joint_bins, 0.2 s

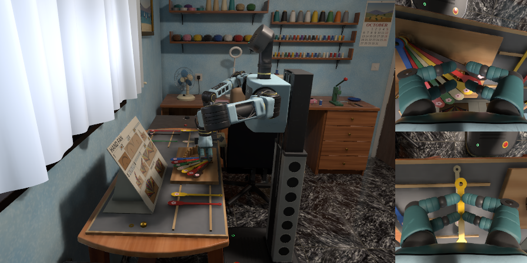R joints 93 88 -113 140 76 -76 -37, 306 -285 85, 0 3 -100, 0 100 3, 1, tips 19 -9 108, 19 9 108, -19 9 108, -19 -9 108. L joints 91 44 -109 131 79 -81 7, 323 136 82, -1 10 -99, -15 98 10, 13, tips 19 15 109, 19 -14 109, -19 -15 109, -19 14 109. Torso joints 685. Base. Camera 320 1376 662, 3 -95 -32, -100 -3 1

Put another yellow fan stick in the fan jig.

123 90 135 127 130 130 165 1 128 128 128 128 128 128 128 128 128 128 128 128 129 170 119 141 115 133 96 31 128 128 128 128 128 128 128 128 128 128 128 128 128 128 128 128
